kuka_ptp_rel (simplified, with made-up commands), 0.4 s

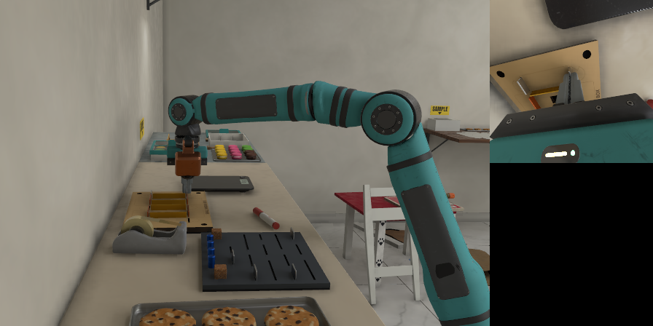R joints 52 19 79 0 82 -124, 544 -620 38, 0 -1 -100, -95 30 0, 2. Base. Camera 999 682 404, -43 -88 -20, -90 43 3

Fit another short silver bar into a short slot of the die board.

PTP_REL {A1 -0.01, A2 0.21, A3 0.71, A4 0.00, A5 -0.85, A6 0.01}
GRIP(0.0)
